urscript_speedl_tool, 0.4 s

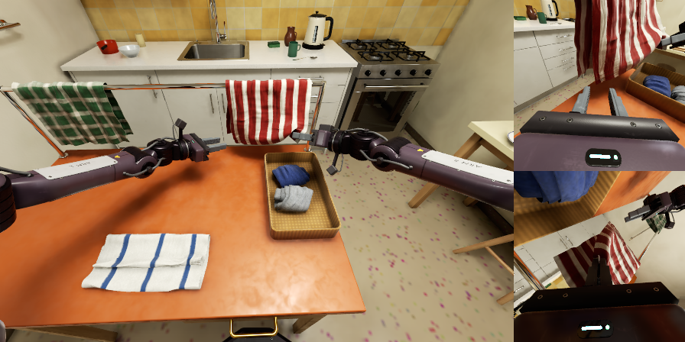R 135 406 555, -76 28 59, -63 -54 -56, 2. L -136 459 582, 75 29 59, 62 -1 -78, 34. Base. Head 0 46. Camera 1411, 0 72 69, 100 0 0

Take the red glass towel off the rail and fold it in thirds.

speedl(in_tool([0.000, 0.000, 0.000, 0.00, 0.00, 0.00]), a=5) # right
rq_move(255) # right
speedl(in_tool([0.000, 0.000, 0.000, 0.00, 0.00, 0.00]), a=5) # left
rq_move(175) # left
set_base([0.000, 0.000, 0.000])
set_head([0.00, 0.00])
